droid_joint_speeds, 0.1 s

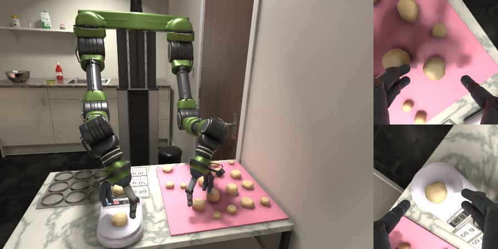R joints -8 43 61 24 -72 142, 753 -83 101, 0 0 -100, -70 -71 0, 88, tips 0 -53 145, 12 51 147, -12 52 147. L joints 2 30 78 31 -81 131, 687 184 65, 0 0 -100, 64 -77 0, 87, tips 0 53 145, 12 -51 147, -12 -52 147. Torso joints 638. Base. Camera 1361 -34 563, -92 22 -32, 22 97 4

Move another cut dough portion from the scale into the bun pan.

[0.01, 0.00, -0.27, 0.05, 0.24, -0.13, 0.48, 0.000, 0.043, 0.000, 0.000, -0.040, 0.000, 0.000, -0.038, 0.000, 0.01, -0.03, -0.23, 0.03, 0.21, -0.14, 0.48, 0.000, -0.042, 0.000, 0.000, 0.037, 0.000, 0.000, 0.040, 0.000, 0.001, 0.000, 0.000, 0.00]
